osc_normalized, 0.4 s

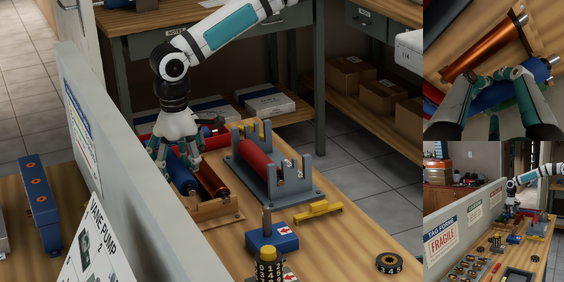R 787 3 88, 0 0 -100, 100 0 0, 57, tips 0 -14 143, 19 -13 143, 26 40 146, -26 40 146, -20 -13 143. Base. Camera 1151 1349 844, -28 -85 -45, -93 35 -8

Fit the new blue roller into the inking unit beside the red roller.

[-0.189, -0.004, 0.205, 0.005, -0.070, 0.000, 0.47, 0.000, 0.000, 0.000, 0.011, 0.014, 0.002, 0.000, 0.000, 0.000, -0.007, -0.003, 0.000, -0.008, 0.011, 0.001, 0.000, 0.000, 0.000]
